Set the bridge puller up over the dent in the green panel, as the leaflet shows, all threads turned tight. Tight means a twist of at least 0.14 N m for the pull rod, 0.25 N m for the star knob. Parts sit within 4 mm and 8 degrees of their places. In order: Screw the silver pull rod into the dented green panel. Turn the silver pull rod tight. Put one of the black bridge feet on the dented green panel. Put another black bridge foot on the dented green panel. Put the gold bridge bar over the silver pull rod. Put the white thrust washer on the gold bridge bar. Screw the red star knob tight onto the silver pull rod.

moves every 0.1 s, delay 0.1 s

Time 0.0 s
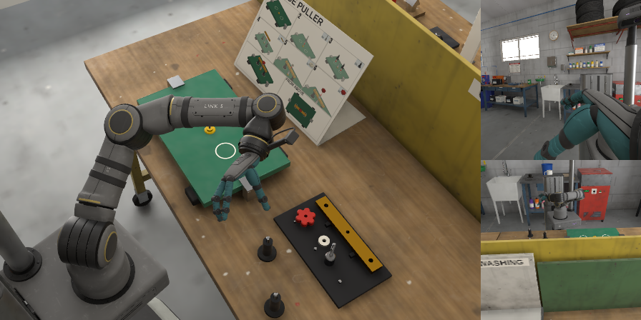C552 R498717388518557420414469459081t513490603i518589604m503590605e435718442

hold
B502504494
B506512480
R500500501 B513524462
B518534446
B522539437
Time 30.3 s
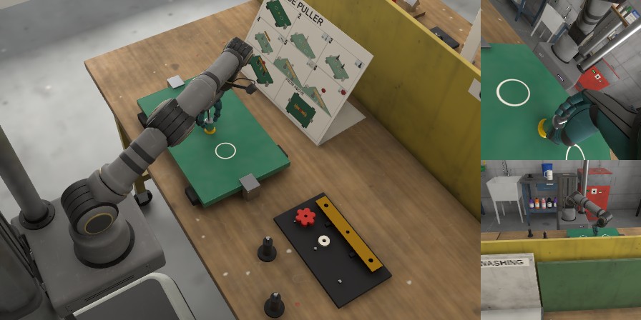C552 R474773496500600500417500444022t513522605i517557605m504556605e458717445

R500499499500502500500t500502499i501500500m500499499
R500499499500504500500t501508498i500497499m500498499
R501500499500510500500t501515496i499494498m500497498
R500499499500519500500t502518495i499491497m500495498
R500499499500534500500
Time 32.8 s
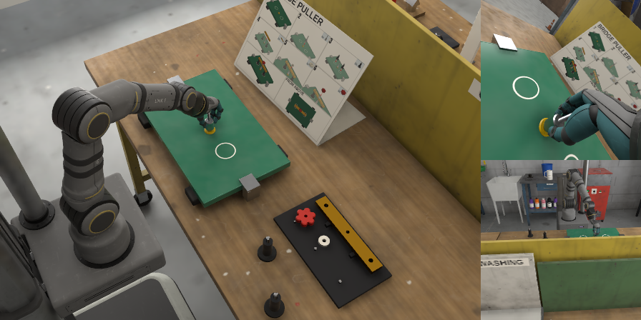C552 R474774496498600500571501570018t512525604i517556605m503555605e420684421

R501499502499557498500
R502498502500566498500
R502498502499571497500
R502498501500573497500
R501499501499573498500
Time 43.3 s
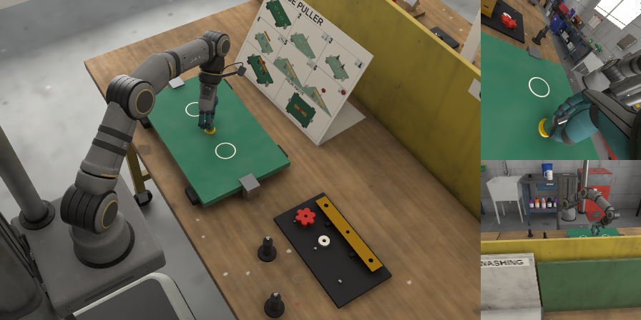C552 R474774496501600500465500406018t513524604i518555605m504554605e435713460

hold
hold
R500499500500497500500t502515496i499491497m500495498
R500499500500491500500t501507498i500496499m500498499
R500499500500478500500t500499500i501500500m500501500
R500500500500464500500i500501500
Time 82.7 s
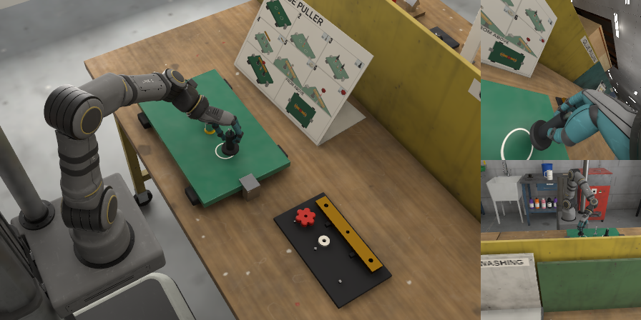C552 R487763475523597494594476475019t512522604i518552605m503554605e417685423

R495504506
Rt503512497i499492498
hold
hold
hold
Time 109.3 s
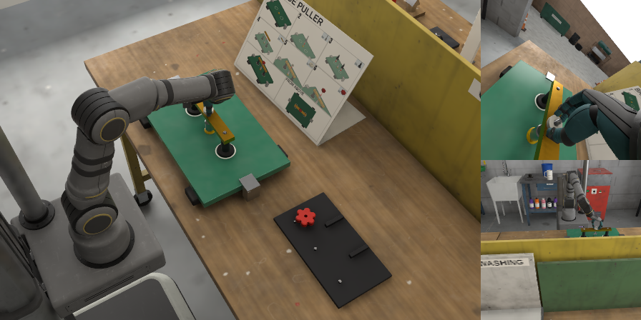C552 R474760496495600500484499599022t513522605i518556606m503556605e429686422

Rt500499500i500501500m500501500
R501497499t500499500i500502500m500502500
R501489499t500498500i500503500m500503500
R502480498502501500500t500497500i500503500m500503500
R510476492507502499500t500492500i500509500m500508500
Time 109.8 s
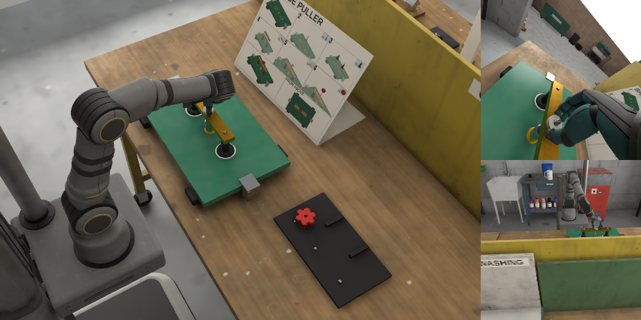C552 R474759496494600500484499599027t513519605i518559606m503558605e429686421

R519477483514504499500t499488500i500513500m500513500
R531484471519507499500t499489500i500512500m500512500
R541490461521511498500
R548496452518514498500
R551501445513517498500
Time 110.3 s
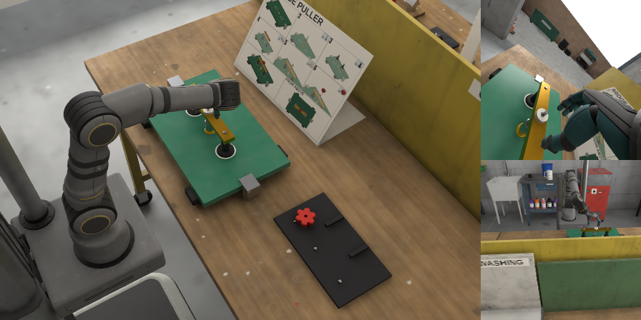C552 R483752488497598519491481598054t512506605i518573606m503572605e426685416

R551505441508519499500
R550508438504520499500
R549510437502521499500
R548512437500522500500
R549515438500523500500
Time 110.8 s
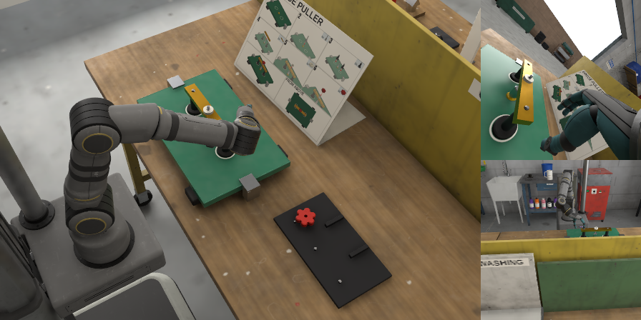C552 R502754467504596528514471595055t512506605i518573606m503572605e430685413

R550517440500523500500
R551519441500523500500
R551521443499524500500
R549523446496524502500
R547524450491524505500
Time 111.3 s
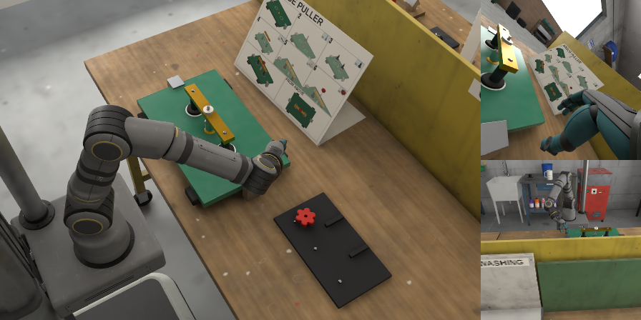C552 R521760445512596526542471586055t512506605i518573606m503572605e438688411

R542524456488522508500
R537525463485520510500
R531526471484518511500
R525526478485515511500
R516519486489511508500
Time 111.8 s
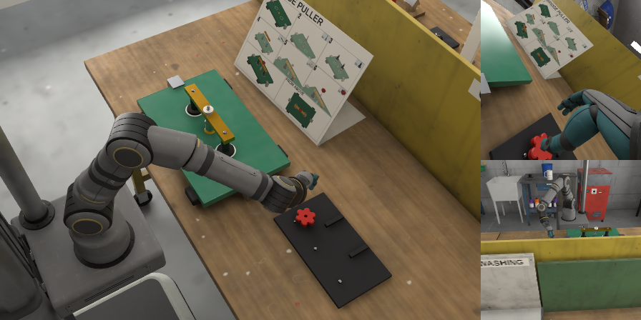C552 R535770429505600508566490575055t512506605i518573606m503572605e448694412

R509512493
hold
hold
R501500500499500500500
hold
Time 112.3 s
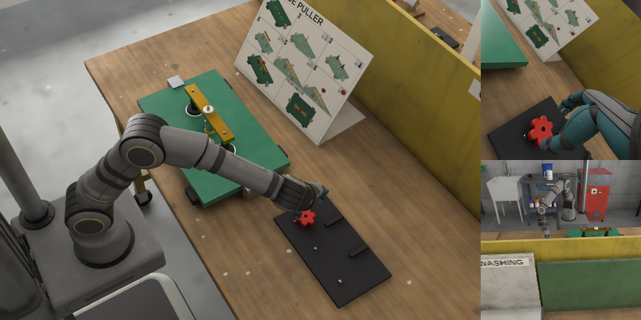C552 R538774426500600500571500570055t512506605i518573606m503572605e450695414

hold
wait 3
R499500500
hold
hold
hold
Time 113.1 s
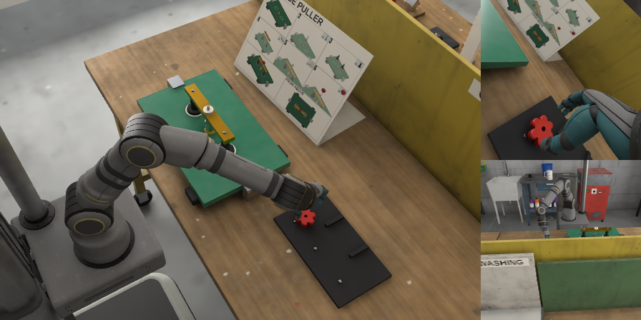C552 R538774426500600500571500570055t512506605i518573606m503572605e450695414

hold
R500508500e503503504
R500517500
R500525500
R500527500
R500525500
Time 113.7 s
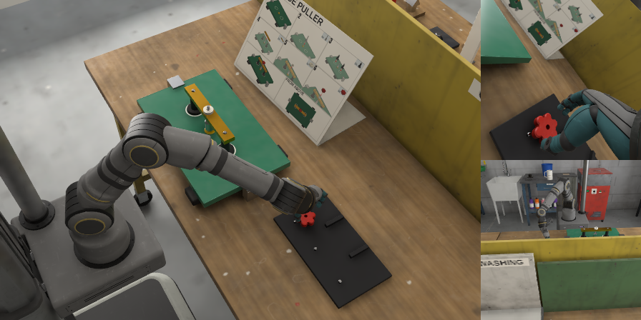C552 R538780426500600500571500570055t512506605i518573606m503572605e452697415

R500521500
R500514500
R500508500
hold
hold
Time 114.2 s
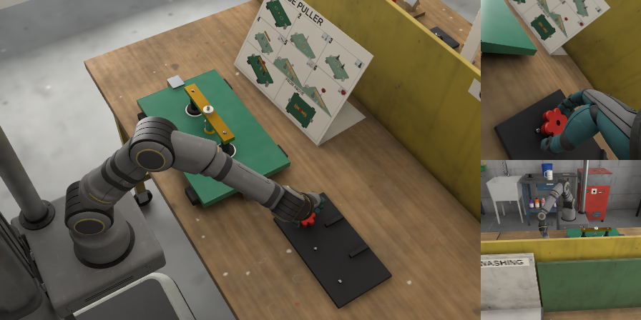C552 R537785426500600500571500570055t512506605i518573606m503572605e454699414

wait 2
Rt500504500i500498500m500495500
hold
Rt500504500i500497500m500495500
Rt500504500m500495500
Rt500504500i500497500m500495500
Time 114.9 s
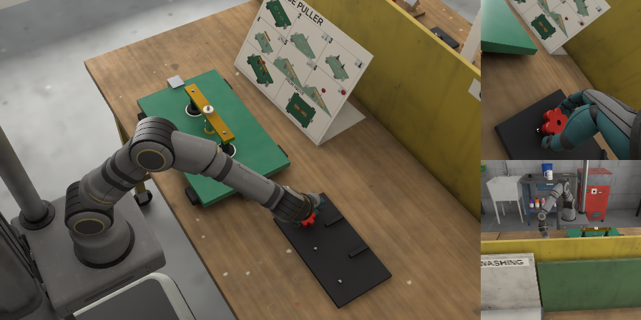C552 R537785426500600500571500570047t513509605i518571606m503567605e454699414

Ri500497500m500495500
Rt500499500i500496500m501500500
Ri500495500m500501500
Ri500494500
Ri500494500
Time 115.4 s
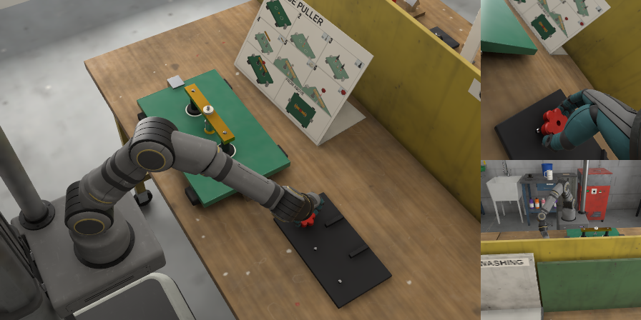C552 R537785426500600500571500570043t513510605i518565606m503566606e454699414

Rt500502499i500497499m500499499
Rt501509499i500495499m500497499
Rt501515498i499493498m500495499
Rt501515498i499491498
R500495500t501515498i499490498m500495499
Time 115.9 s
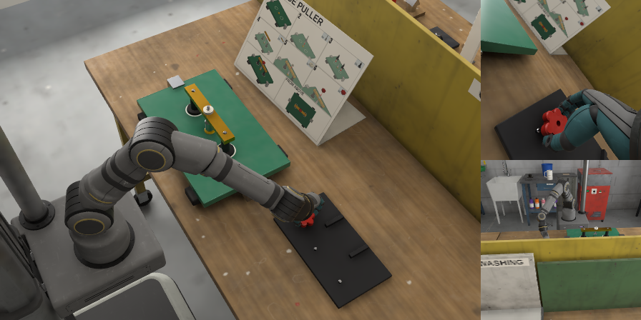C552 R537785426500600500571500570039t513512604i518563605m503564605e454699414

R500488500i500490498m500494499
R497479503503498498500
R492473508507496494500
R484469515511492490500
R477469522514489488500
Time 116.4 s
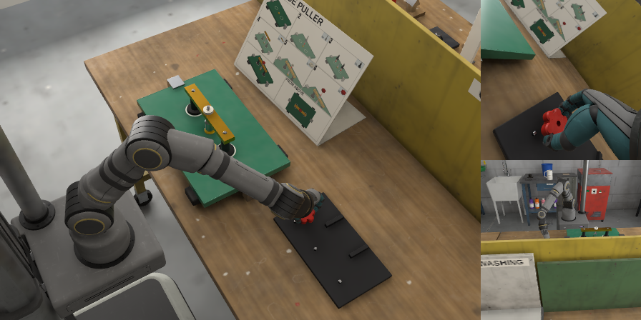C552 R536780428503600503570495572039t513512604i518562605m503563605e450695413

R470468528514485488500
R465468535514483489500
R461468541512480492500
R457469546508478495500
R455469549504477498500
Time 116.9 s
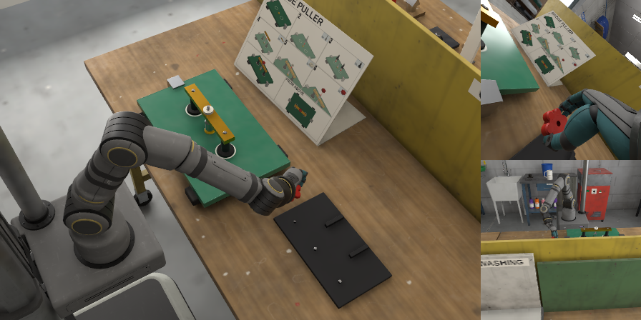C552 R525768440515596522552474581039t513512604i518562605m503563605e439689410

R454470551502476500500
R453472553500476501500
R454474554500475501500
R455476556499475501500
R456477557500475501500
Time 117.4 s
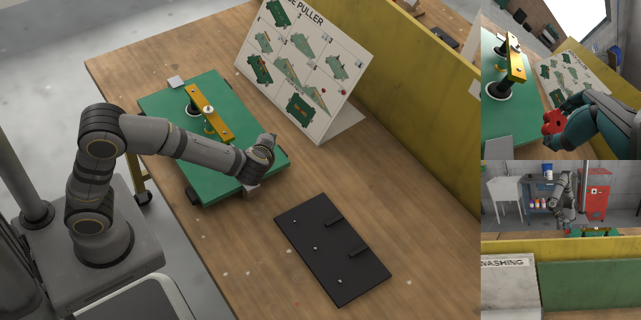C552 R508757459508596527525471592039t513512604i518562605m503563605e430686413

R457479558500475501500
R456481558499475500500
R455483556497476500500
R454486553493477500500
R455489548489478499500
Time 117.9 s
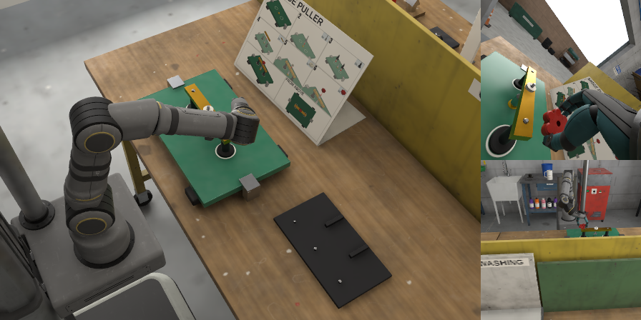C552 R491750481499596526495474596039t513512604i518562605m503563605e428685416

R458493542485480497500
R463497535483483496500
R469503528483486495500
R477505520485490496500
R486504512
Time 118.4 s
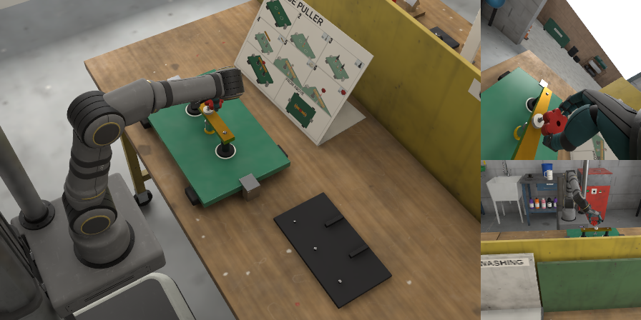C552 R476749494498600507471493596039t513512604i518562605m503563605e428686420

hold
hold
hold
R500500500500499500500
Rt500515498
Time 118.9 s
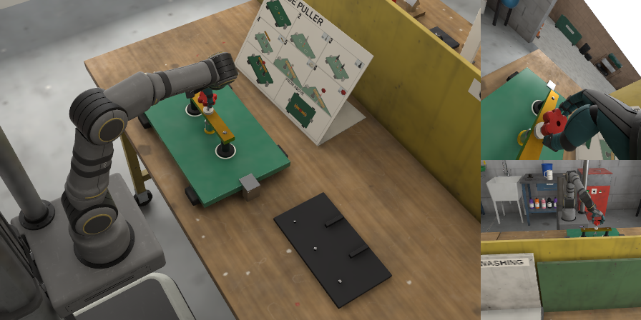C552 R474750496500600500468500595039t513512604i518562605m503563605e429686421

hold
hold
R501503500501500498500
R500507501501500496500
R500509501501500495500
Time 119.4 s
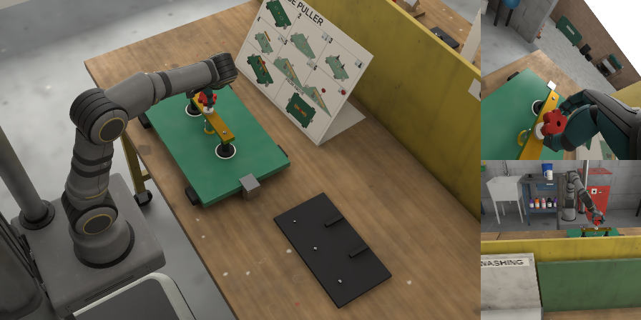C552 R474750497501600501467500594039t512512604i518562605m503563605e428686421

R500509501
R500508500
R500507500
R500507499
R501507499
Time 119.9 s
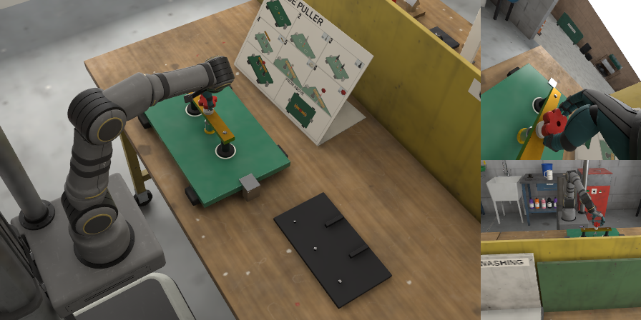C552 R474753497505600501467500594039t512512604i518562605m503563605e428686421

hold
R501503500
hold
Rt501510499i500494499m500496498
Rt501512499m500495498
Rt501514499i500493499
R500501500500501500500t502515498i500492499
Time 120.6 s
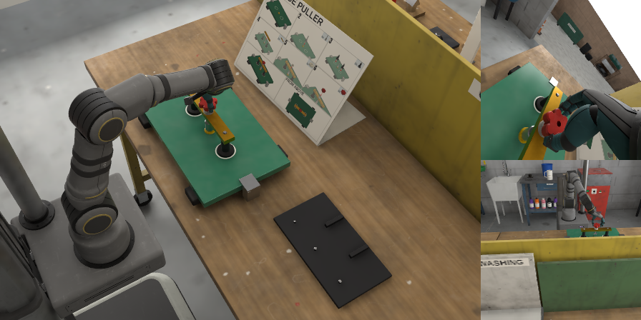C552 R474755497505600501467500594039t512511604i518562605m503563604e428686421

R501501500500508501500
R501501500500518501500
R501501500500535502500
R502501500500550503500
R502500499500559503500
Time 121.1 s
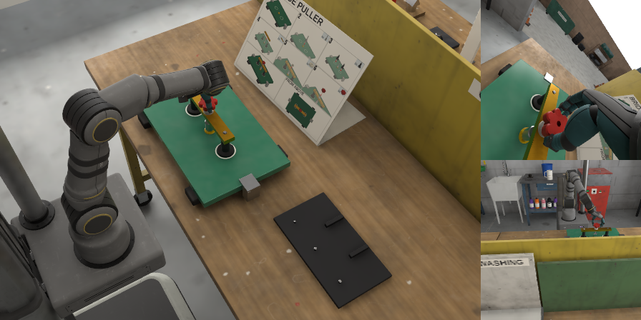C552 R474755497503600499493501600039t511512604i518562605m503564604e424685419

R503500499501561503500
R502500500502550502500
R502500500503533501500
hold
hold
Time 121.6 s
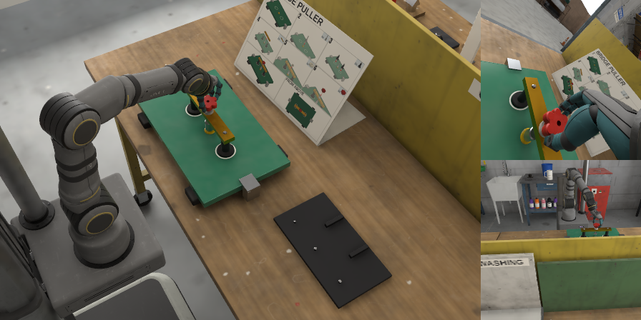C552 R475755497500600500549500587039t511512604i518562606m503564604e416683416

hold
hold
R500500500t504514498i499491498m501493499
Rm500494499
R501500501t502507499i500496499m500497499
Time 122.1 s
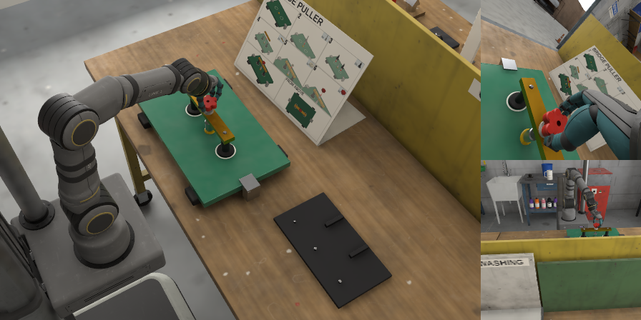C552 R475755497500600500551500586039t512512604i517562605m503564605e416683416

R502500502t499500500i501500500m500501500
R501499505t500499500i501501500
R499499508500498500500t500499500i500502500m500502500
R496499514500496500500t500499500i500503500m500503500
R492499520500494500500t501499500i500504500m500504500
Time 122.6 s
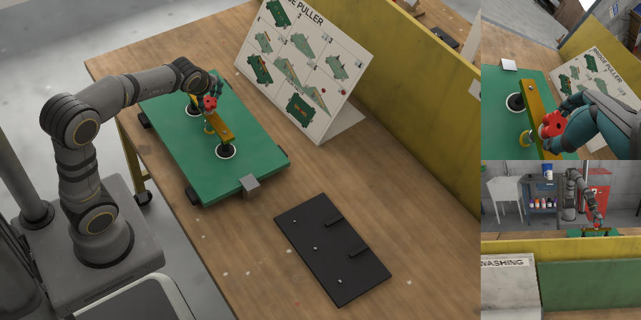C552 R474755499500600500550500587047t509506604i518564605m503566605e417683417

R492499525500492500500t503498500i500509500m500507500
R495499528500491500500t504501501
R503499528500490500500t504503501m500504501
R511500525500490500500
R518500518500490500500t501506500
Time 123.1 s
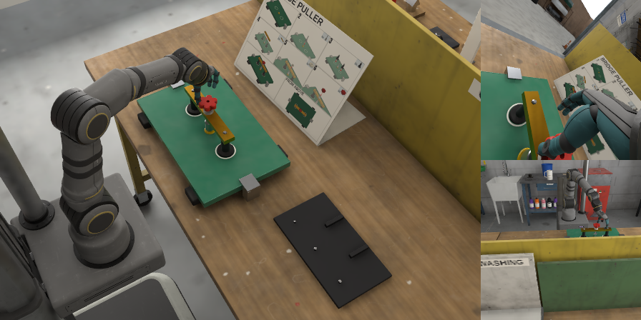C552 R473754508500600499540501592060t515500605i518573605m503573605e422685421

R523500511501490500500t499507500
R524500502501490500500
R523500493501490500500t496504500
R519500485500490500500
R514500478500490500500t495500500
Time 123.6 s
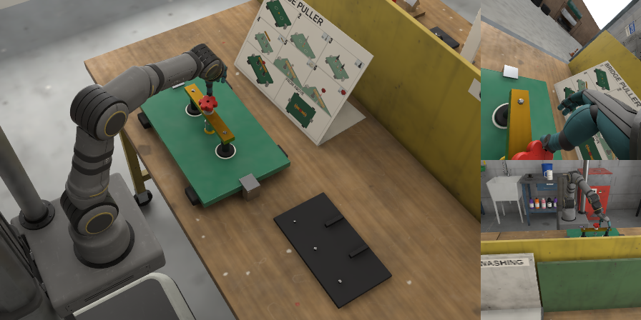C552 R480754510500600500528500596051t516510605i518573605m503573605e429687424

R505500474500490500500t495498500
R496500473500490500500t496495500
R487500476500490500500t497494500
R479500480500490500500t500492500
R473500488500490501500t503492500
